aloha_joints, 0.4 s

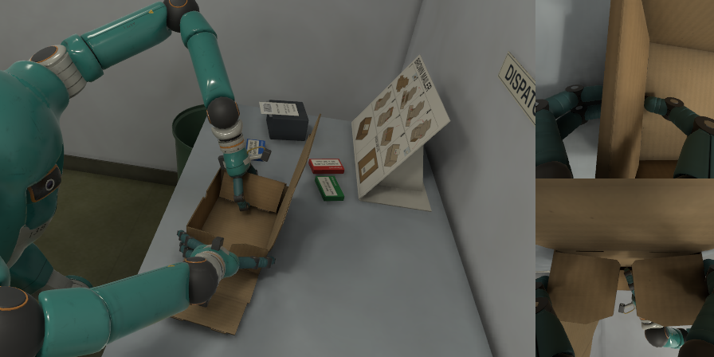R joints 115 76 -99 108 -20 23 11, 537 -51 840, 14 85 -51, -99 16 -1, 126, tips 0 -93 133, 12 92 135, -12 100 130. L joints 141 68 -119 113 -95 44 -19, 568 145 812, 36 -16 -92, -11 -98 13, 40, tips 0 30 130, 12 -28 130, -12 -27 129. Torso joints 337. Base. Camera 579 -760 1537, 2 81 -58, 99 6 12
[2.468, 1.189, -2.075, 1.973, -1.664, 0.773, -0.330, 0.32, 0.000, 0.030, 0.130, 0.012, -0.028, 0.130, -0.012, -0.027, 0.129, 2.011, 1.323, -1.728, 1.882, -0.350, 0.396, 0.188, 1.00, 0.000, -0.093, 0.133, 0.012, 0.092, 0.135, -0.012, 0.100, 0.130, 0.337, 0.000, 0.000, 0.000]

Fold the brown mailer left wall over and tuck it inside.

[2.427, 1.255, -2.043, 1.970, -1.599, 0.687, -0.403, 0.23, 0.000, 0.023, 0.128, 0.012, -0.019, 0.127, -0.012, -0.019, 0.127, 2.014, 1.323, -1.731, 1.883, -0.352, 0.391, 0.191, 1.00, 0.000, -0.091, 0.135, 0.012, 0.090, 0.137, -0.012, 0.099, 0.132, 0.337, 0.000, 0.000, 0.000]
